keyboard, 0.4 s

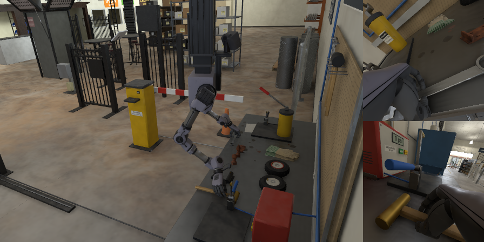R 234 1175 1356, 33 88 -34, -45 -18 -88, 21, tips 15 26 124, 22 62 125, 5 61 125, -12 60 122, -31 60 110. L 458 1200 2169, 0 100 0, -99 0 17, 6, tips 15 -30 107, 22 -59 109, 5 -43 71, -11 -40 63, -27 -37 57. Base. Camera 1196, -2 42 91, 100 5 0

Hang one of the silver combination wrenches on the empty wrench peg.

R> a1 r5 x17 thumb 2 14 -6 index 0 -7 -3 middle 0 -6 -3 ring 0 -3 0 little 0 -3 -1 L> r13 x6 middle 0 0 -4 ring 0 0 -4 little 0 0 -3
